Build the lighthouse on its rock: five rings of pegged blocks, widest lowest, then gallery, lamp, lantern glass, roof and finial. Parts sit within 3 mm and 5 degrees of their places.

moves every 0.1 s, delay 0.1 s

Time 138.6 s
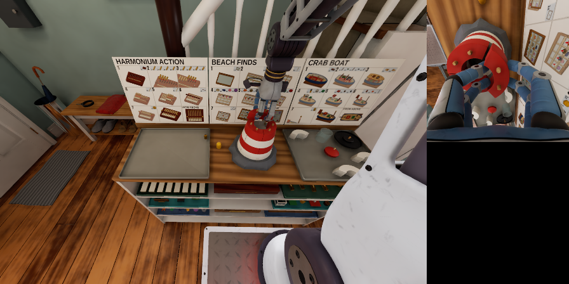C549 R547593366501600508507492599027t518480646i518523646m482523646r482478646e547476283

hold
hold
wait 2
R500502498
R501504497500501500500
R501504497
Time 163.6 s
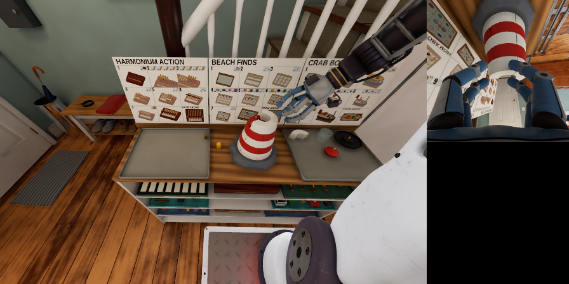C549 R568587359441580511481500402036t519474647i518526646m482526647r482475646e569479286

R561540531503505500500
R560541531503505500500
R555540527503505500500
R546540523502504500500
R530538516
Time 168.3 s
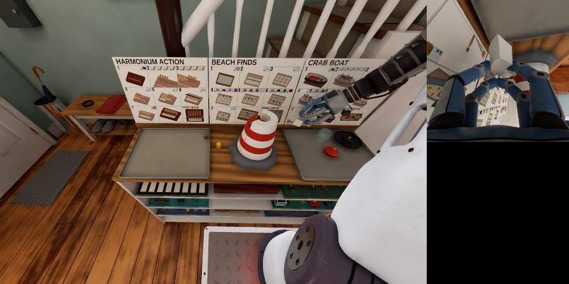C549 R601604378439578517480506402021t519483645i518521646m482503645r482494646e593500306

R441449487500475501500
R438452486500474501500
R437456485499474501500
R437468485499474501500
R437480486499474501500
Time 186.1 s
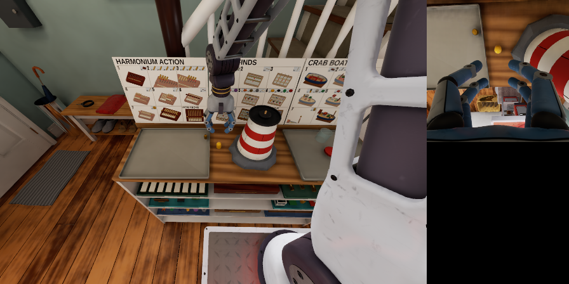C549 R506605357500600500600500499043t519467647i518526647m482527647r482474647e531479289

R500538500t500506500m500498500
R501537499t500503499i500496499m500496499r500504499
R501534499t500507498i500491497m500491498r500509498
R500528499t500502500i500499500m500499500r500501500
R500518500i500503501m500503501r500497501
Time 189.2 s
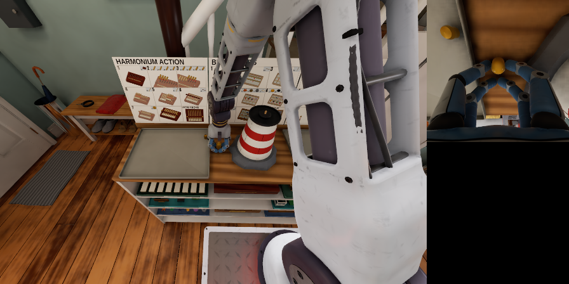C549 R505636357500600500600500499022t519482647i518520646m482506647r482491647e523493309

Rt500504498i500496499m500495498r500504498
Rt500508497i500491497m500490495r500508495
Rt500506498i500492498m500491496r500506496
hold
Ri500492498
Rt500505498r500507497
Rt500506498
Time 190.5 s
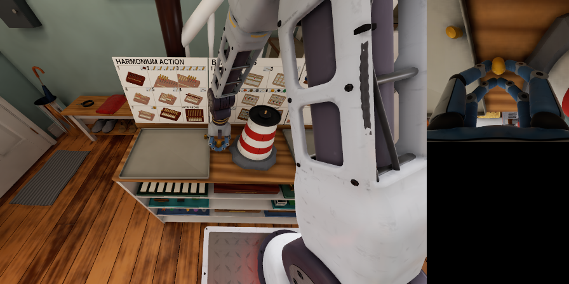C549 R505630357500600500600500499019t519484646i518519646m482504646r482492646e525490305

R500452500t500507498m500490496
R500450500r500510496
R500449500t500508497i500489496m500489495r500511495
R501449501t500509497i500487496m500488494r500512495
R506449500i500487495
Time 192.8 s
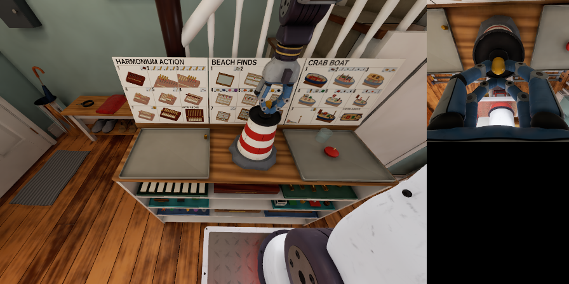C549 R546574351500600499600500499018t519484647i518519646m482504646r482493646e547471266

R501505500
R500505500
R500505500
R500505500
R500505500500500501500
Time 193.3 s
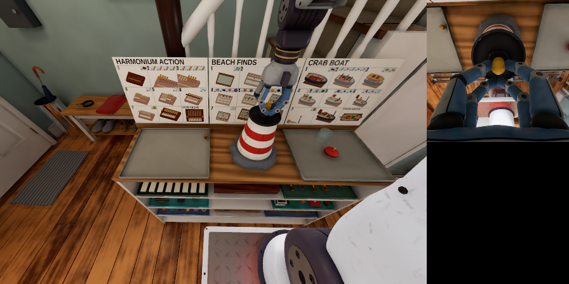C549 R546577351500600498600500499018t519484647i518519646m482504646r482493646e547471268

R500505500
R500505500
R500505500
R500505500
R500505500
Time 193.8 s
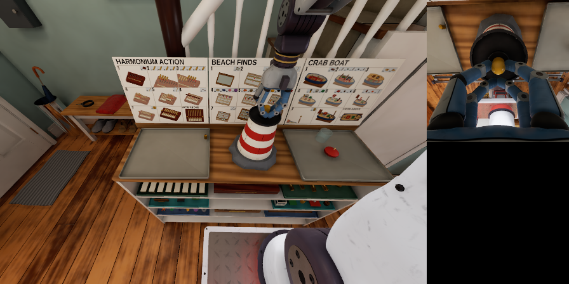C549 R546579351499600498600501499018t519484647i518519646m482504646r482493646e547471269

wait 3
R500501500t500504498i500494498m500494497r500506497
R500500500t500499500i500499500m500499500r500501500
Ri500501500m500501500r500499500
hold
Rt500499500i500501500m500501500r500499500
Ri500501500m500501500
Rt500495500i500505500m500505500r500495500
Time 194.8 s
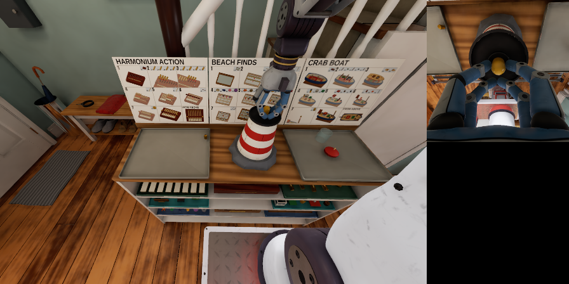C549 R546580351499600498600501499023t519482647i518521646m482506647r482491646e547471270

Rt500492500i500509500m500512500r500488500
Rm500515500r500487500
Rt500497500m500514500r500490500
R500497500t500501500i500501501
R500490500i500499501
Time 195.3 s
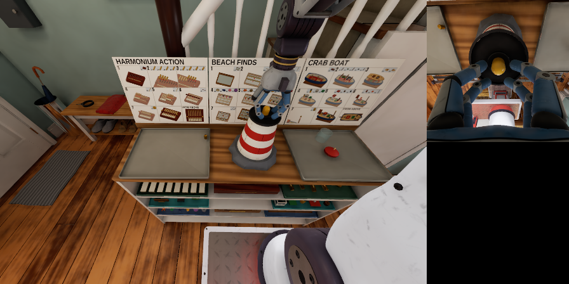C549 R546580351499600498600501499039t519475647i518529646m482521647r482478646e547472270

R502482500t500498500i500501500m500505500r500495500
R506476502t500493500i500505500m500508500r500492500
R515478504t500490500i500509500m500510500r500490500
R530489508t500491500i500508500m500509500r500491500
R545504511i500505500
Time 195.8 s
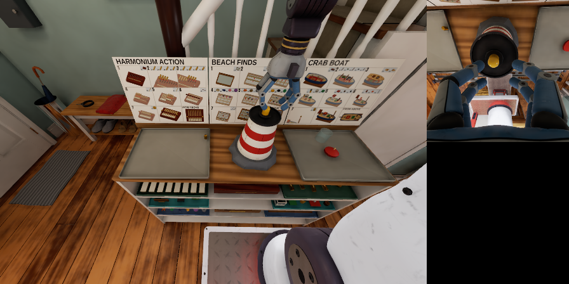C549 R550571352499600499600501499051t519468647i518534647m482531647r482469646e548471266

R557519514t500498500i500501500
R564529516i500499500
R567536516501500499500i500498500
R568539516
R567540516
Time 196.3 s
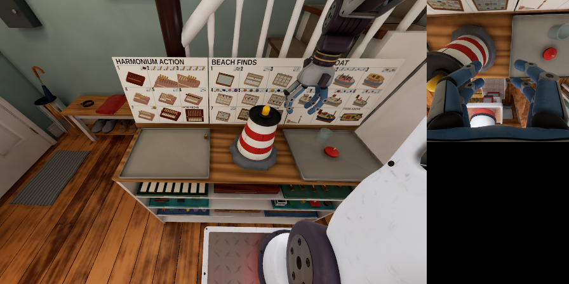C549 R581583360499600499600501499056t519464647i518536647m482535647r482465646e556474279

R567540517
R567540517501500499500
R567540516
R567540516
R563539516501500499500
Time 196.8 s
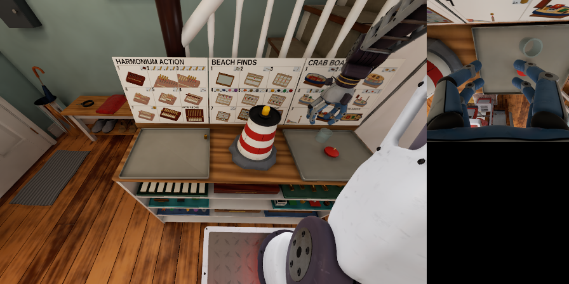C549 R615603368499600499600501499055t519464647i518536647m482535647r482465646e575487298

R553538514
R539533510
R523523506
R511513503
R503506501
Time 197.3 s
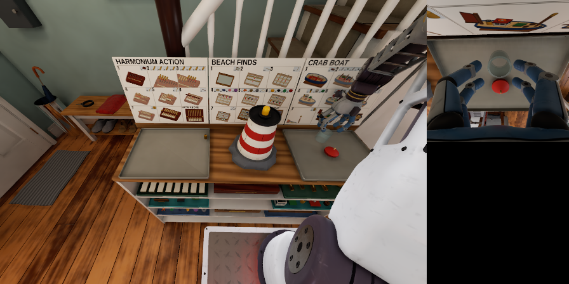C549 R636618373500600499600500499055t519464647i518536647m482535647r482465646e591502309

R500503501
hold
hold
R500500500
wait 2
R500504499
R500509498501500500500
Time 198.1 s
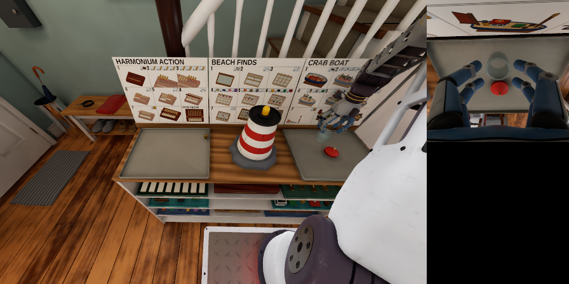C549 R637620373500600500600500499055t519464647i518536647m482535647r482465646e592503310

R500516498
R499519499t500502500i500498500m500498500r500501500
R499518500t500505500i500495500m500495500r500505500
R500513500t500505500i500495500
Rt500506500i500495500m500495500r500505500
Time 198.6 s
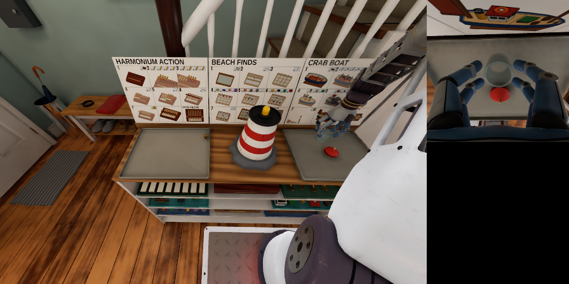C549 R636627373500600500600500499052t519466647i518534647m482534647r482466646e593505312

Rt500506500i500495500m500495500r500505500
R500500500t500506500i500495500m500495500r500505500
Rt500506500i500495500m500495500r500505500
Rt500501500i500499500m500500499r500505501
Rt500504499i500496499m500496499r500503500
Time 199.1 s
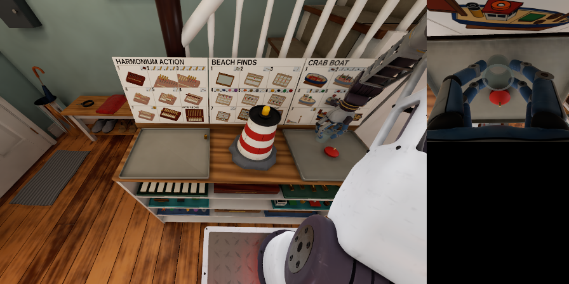C549 R636629373500600501600500499038t519474647i518528647m482528647r482474647e594506312

Rt500508497i500489497m500489497r500509497
Rt500513496i500482495m500482495r500514495
R500499500t500513496i500481495m500481495r500516495
R500493500t500509498i500487497m500487497r500510498
R498485500m500488497r500510497
R491471498t499509497
R481459496
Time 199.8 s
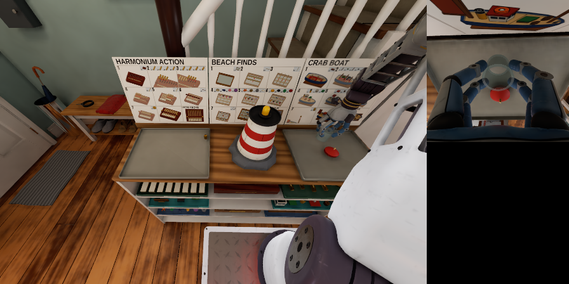C549 R636625373500600501600500499037t519474647i518527647m482526646r482474646e593505311

R465450493
R452449491
R441448489i500488497
R437448488t500511497i500486496m500487496r500512496
R435448487t500512497i500484496m500485496r500514496
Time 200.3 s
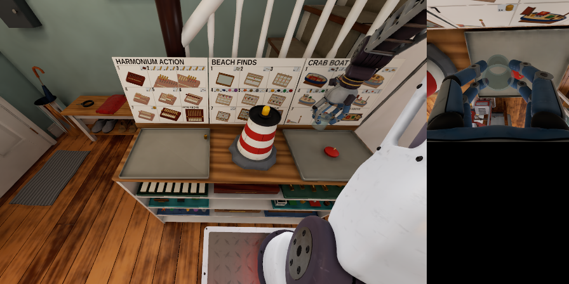C549 R614600368501600501600499499037t519474647i518527647m482526646r482474646e577488299

R435448487t500513496i500483495m500483495r500516495
R435449487499500501500
R435449487
R435451488
R435455488
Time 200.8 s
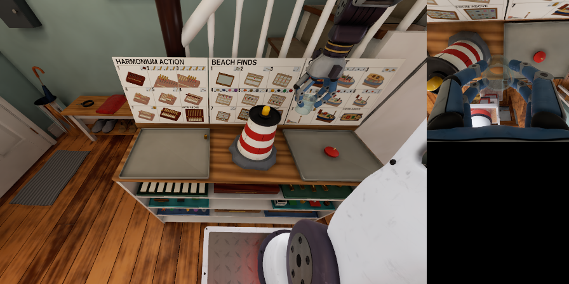C549 R581573362501600501600499499036t519475646i518527647m482526646r482475646e558475279

R435468488
R438481488
R448496490
R460506493
R476517496499500501500
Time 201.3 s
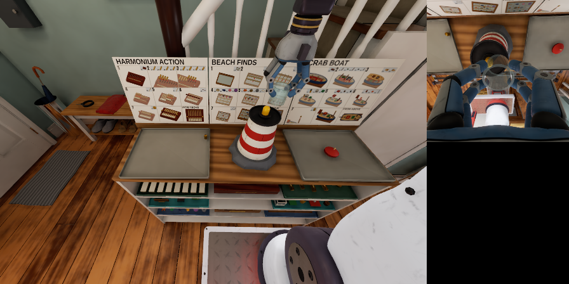C549 R551562356501600501600499499036t519475646i518527647m482526646r482475646e548471266

R488523498t499511497i500484495m500485496r500513496
R497521499t499509498i500488497m500488497r500510498
R499514500500500500500
R500507500
Rr500511497
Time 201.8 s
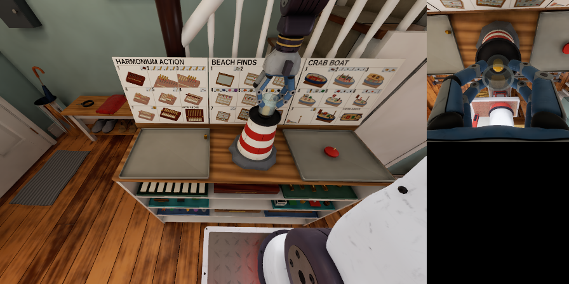C549 R546571355500600500600500499037t519474647i518527647m482526646r482474646e547471268

R500500500
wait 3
R500502500
R500504500501500500500
R500505500
R500504499501500501500
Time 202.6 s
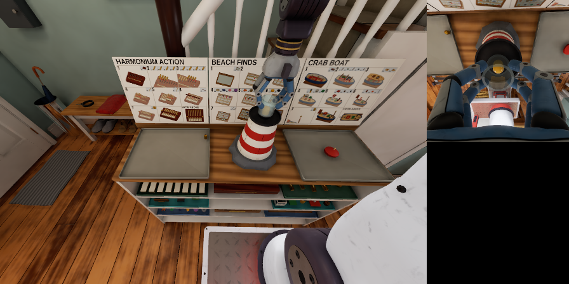C549 R546573355500600501600500499037t519474647i518527647m482526646r482474646e547471268

R501505499
R501505500
R500505501
R500505500
R500505499
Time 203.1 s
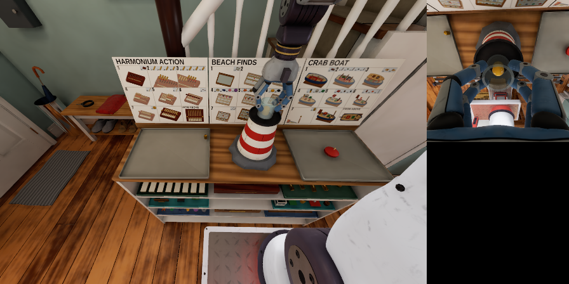C549 R547575355499600501600501499037t519474647i518527647m482526646r482474646e547471269

R500505499
R500503500
hold
Rt500511497i500486496m500487497r500513496
Rt500512496i500485495m500485496r500514495
Rt500513496i500483495m500483495r500516495
hold
Rt499509498i500487497m500487497r500512497
Rt500503499i500496499m500496499r500504499
R500500500t500499500i500501500m500501500r500499500
hold
Rt500499500i500501500m500501500
Rm500501500r500499500
Rt500497500i500503500m500503500r500497500
Rt500492500i500507500m500507500r500493500
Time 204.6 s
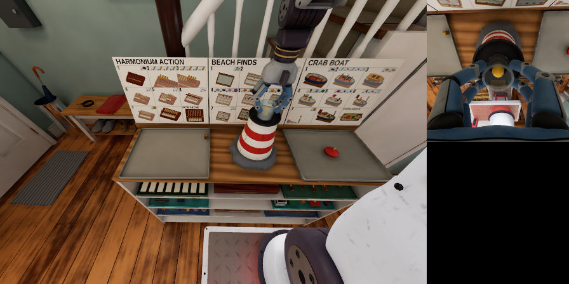C549 R547576355499600501600501499041t519472647i518529646m482529646r482472646e547471270

Rt499491500i500509500m500508500r500491500
Rt499495500i500505500m500505500r500494500
R500499500
R500493500i500499500
R501485500t500498500i500501500m500502500r500498500
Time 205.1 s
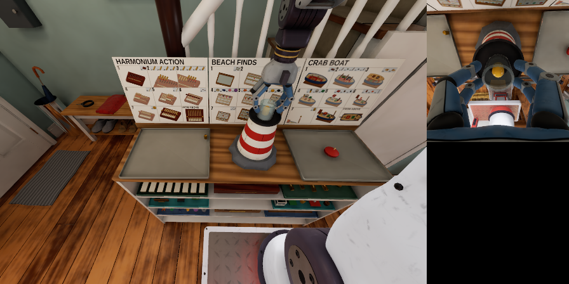C549 R547576355499600501600501499056t518464647i518536646m482535646r482464646e547471269

R505477500i500502500
R511474500
R526483499
R541497498
R556513497
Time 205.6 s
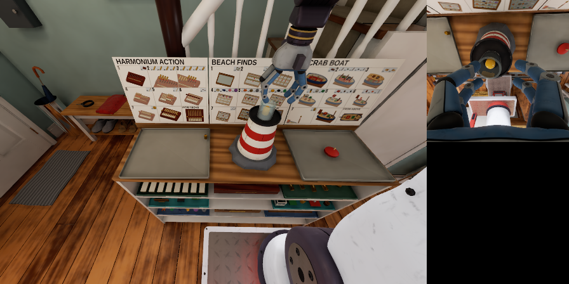C549 R554567355499600501600501499059t518462647i518538646m482537646r482463646e548471265

R564524497
R569532497
R569537497
R569539496
R569540497
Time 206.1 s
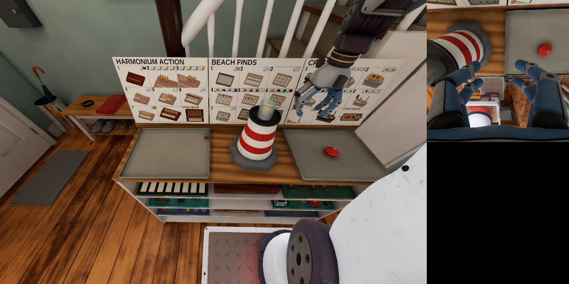C549 R587581353499600501600501499059t518462647i518538646m482537646r482463646e557473273

R569540497
R569540497
R567540497499500498500
R564540497
R553540498
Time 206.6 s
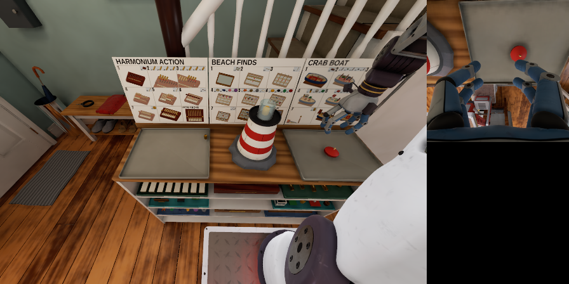C549 R622601351499600500600501499059t518462647i518538646m482537646r482463646e575481287

R540540498
R523539500
R510535500
R502526500
R500517500
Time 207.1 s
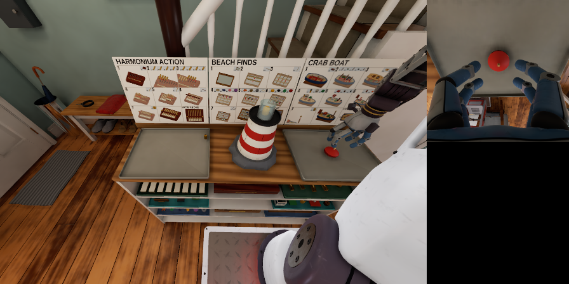C549 R636620350500600500600500499059t518462647i518538646m482537646r482463646e591493297

R500508500
hold
hold
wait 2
R500504500
R500509500500500501500
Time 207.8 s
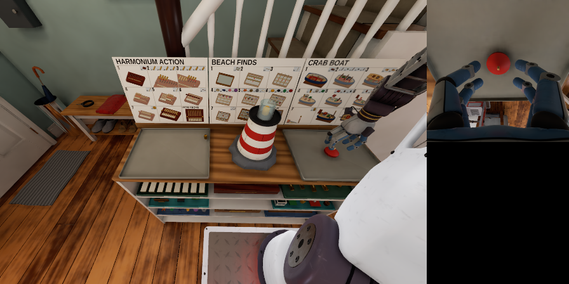C549 R637623350500600500600500499059t518462647i518538646m482537646r482463646e592494299

R500515500
R500519500
R500521500
R500521500t500502500i500498500m500498500r500501500
R500517500t500505500i500495500m500495500r500505500
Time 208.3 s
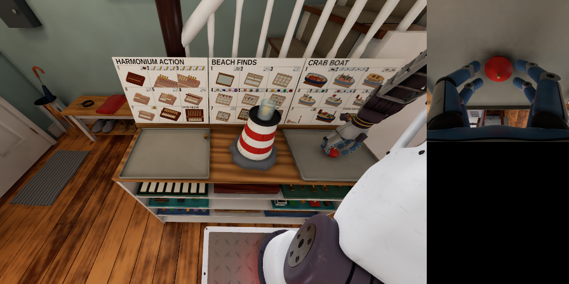C549 R637633350499600500600501499059t518463647i518538646m482537646r482463646e596499303

R500513500t500505500
Rt500505500i500495500m500495500r500505500
R500502500t500505500i500495500m500495500r500505500
Rt500505500i500495500m500495500
Rt500505500i500495500m500495500r500504500
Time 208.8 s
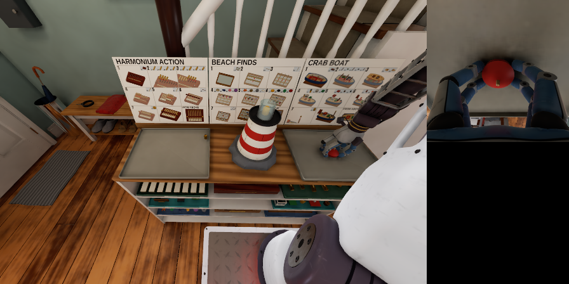C549 R637636350500600500600500499046t518469647i518532646m482531646r482469646e597501304

Rt500500499i500501500m500501500r500501500
Rt500506499i500493499m500492499r500507499
Rt500512497i500485496m500484496r500515497
Rt500516496i500478494m500478494r500520495
R500499500
R500493500
R498483500
R489468501
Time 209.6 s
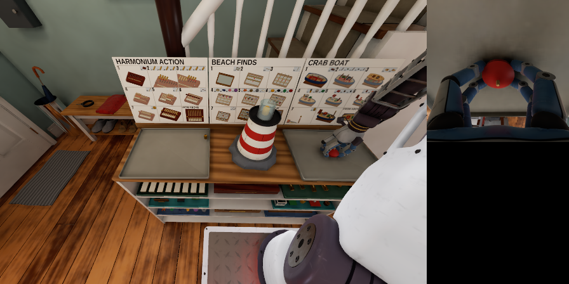C549 R636635350499600500600501499042t518472647i518530646m482529646r482472646e596501304

R477456502
R460449502
R447447503
R436445503
R432445503
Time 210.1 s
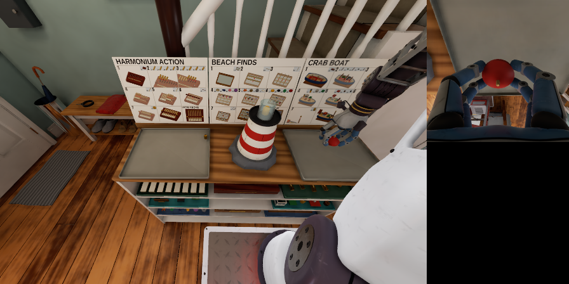C549 R622614351500600500600500499042t518472647i518529646m482529646r482472646e581487294

R430446503
R431446504
R431446504
R431446504
R430449504499500501500
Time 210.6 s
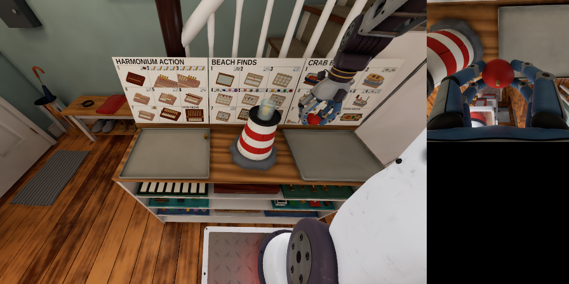C549 R587586353500600500600500499042t518472647i518529646m482529646r482472646e559474277

R431453505
R436466504
R444480503
R459495503
R475502502
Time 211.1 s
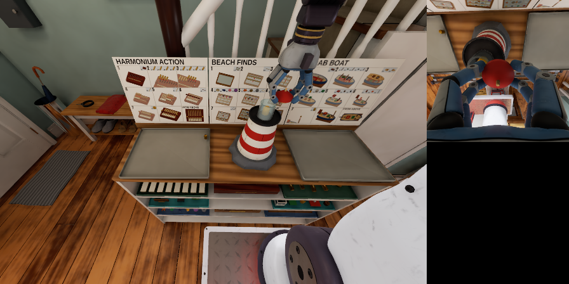C549 R551566355500600500600500499042t518472647i518529646m482529646r482472646e548471266

R488505501
R494503501
R498502501
hold
hold
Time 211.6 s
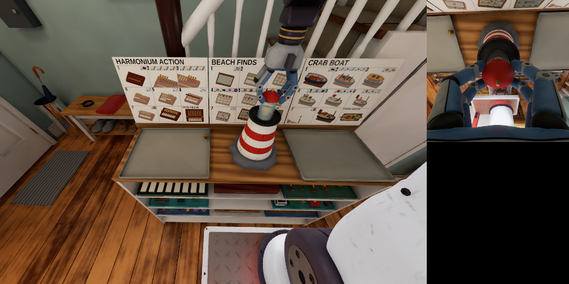C549 R546567355500600500600500499042t518472647i518529646m482529646r482472646e547471267

hold
hold
R500502500
R500504500
R501505500501500500500
R501505499
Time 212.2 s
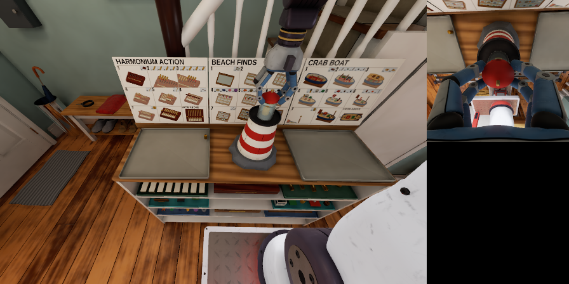C549 R546568355499600500600501499042t518472647i518529646m482529646r482472646e547471267

R500505499
R500505500
R500505500
R500505500
R500505500
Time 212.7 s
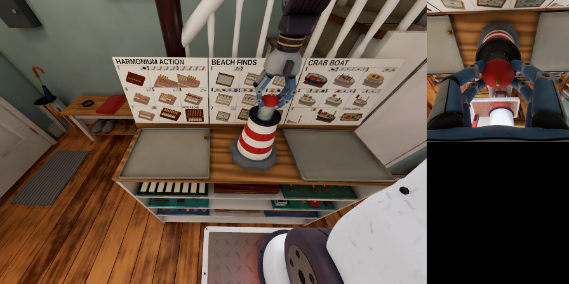C549 R547571355499600501600501499042t518472647i518529646m482529646r482472646e547471267

R500505500
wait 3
R500501500t500507498i500490498m500490498r500510498
R500500500t500499500i500499500m500499500r500501500
Ri500501500m500501500r500499500
hold
Rt500499500i500501500m500501500r500499500
hold
Rt500495500i500505500m500504500r500495500
Rt500492500i500509500m500508500r500491500
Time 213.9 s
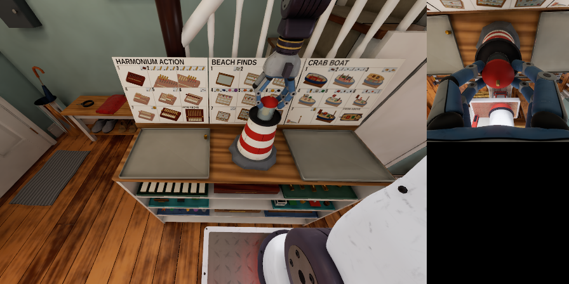C549 R547572355499600501600501499047t519469647i518532646m482531647r482470646e547471268

Ri500507500r500493500
Rt500497500i500503500m500504500
Rr500499500
R500495500i500499500
R500488500
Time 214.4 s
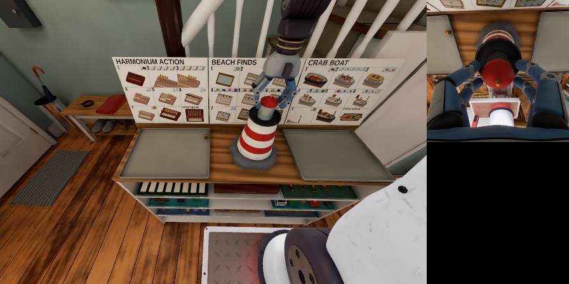C549 R547572355499600501600501499061t519462647i518539647m482538647r482462646e547471268

R499477500500499500500t500504500i500496500m500496500r500504500
R498467501500498500500t500507500i500493500m500493500r500507500
R491468504500492500500t500510500i500490500m500490500r500510500
R480479508500483500500t500511500i500489500m500488500r500511500
R465496514499471500500t500507500i500488500m500488500r500511500
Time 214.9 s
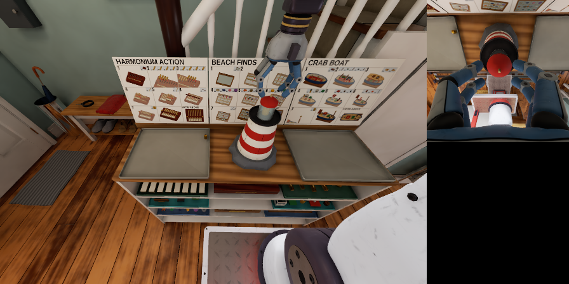C549 R544559356499600501600501506045t519471647i518531647m482531647r482470647e546471265

R452508518499459500500t500505500i500495500m500495500r500505500
R443522522500452500500t500504500i500495500m500496500r500504500
R440531522500449501500t500504499i500496499m500495499r500504499
R440537523500448501500t500508498i500489497m500488497r500511497
R440539523500448501500t500502500i500498500m500498500r500502500
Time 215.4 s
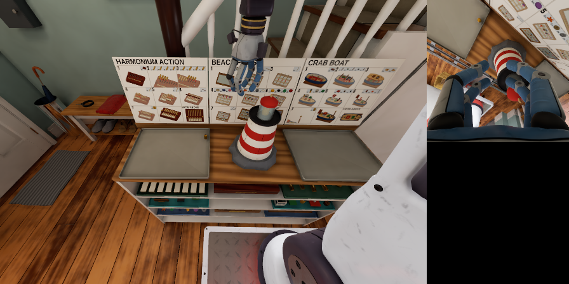C549 R518568366500600499567500574026t519479646i518521646m482520646r482479646e538475281

R445540521501453501500t500498501i500502501m500503501r500498501
R453541518501460501500t500496501
R467540512501472501500
R481540507500484501500m500501500
R493539503500493501500
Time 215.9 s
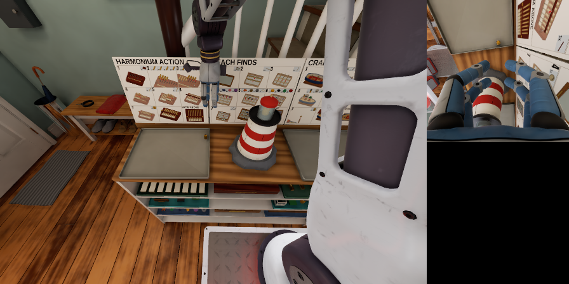C549 R496586374501600500508500600026t519479647i518521647m482521647r482479646e527483295

R498540501
R500539500
R500540500
R500539500
R501540500
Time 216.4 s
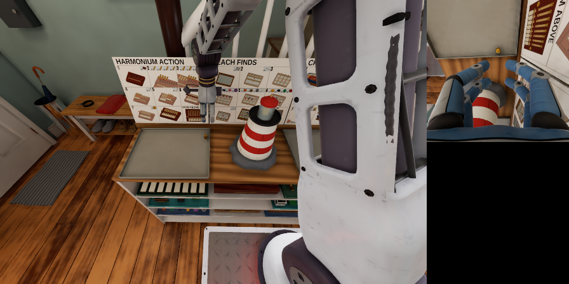C549 R494606375500600499502501600026t519479647i518521647m482521647r482479647e523489304

R501538499
R500536500
R500529500
R500521500
R500511500
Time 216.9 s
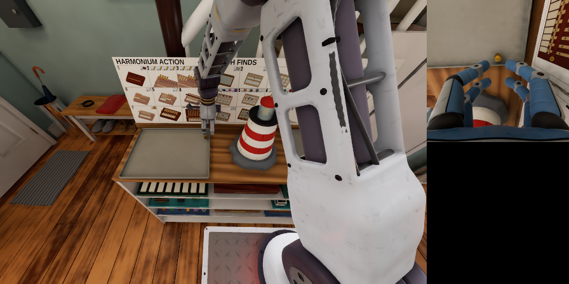C549 R494625375500600499502501600026t519479647i518521647m482521647r482479647e520496312

hold
hold
hold
hold
R500503499
R500508499501499500500
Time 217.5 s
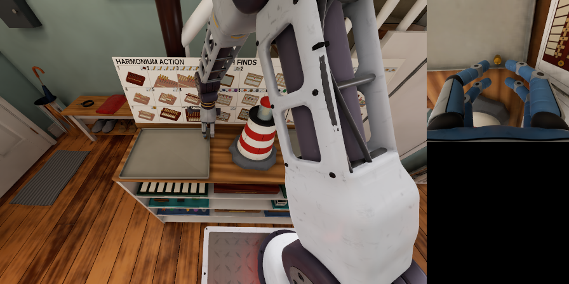C549 R494628375500600500502500600026t519479647i518521647m482521647r482479647e519498313

R500514500
R500517500t500502500i500498500m500498500r500502500
R500516500t500505500i500495500m500495500r500505500
R500511500
Rt500505500i500495500m500495500r500505500
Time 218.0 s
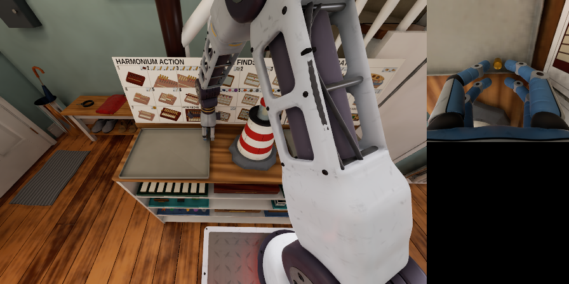C549 R494634375500600500501500600023t519481647i518519647m482519647r482481647e518501316

Rt500505500i500495500m500495500r500505500
Rt500505500i500495500m500495500r500505500
Rt500500499i500499500m500495500r500505500
Rt500499499i500500499m500495500r500505500
Rm500495500r500505500
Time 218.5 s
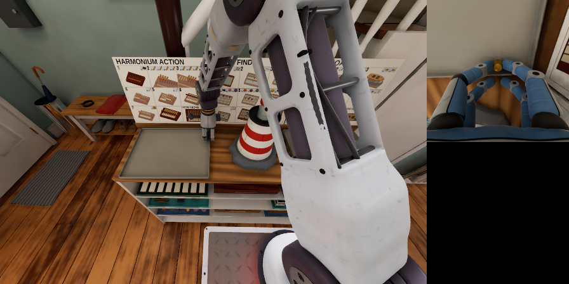C549 R494635375500600501501499600014t519485647i518515647m482512647r482488647e518501317

Rm500495500r500505500
Rm500495500r500505500
Rt500503499i500495498m500496498r500504498
Rt500507498i500489496m500491495r500509495
Rt500510497i500485495m500487493r500513493
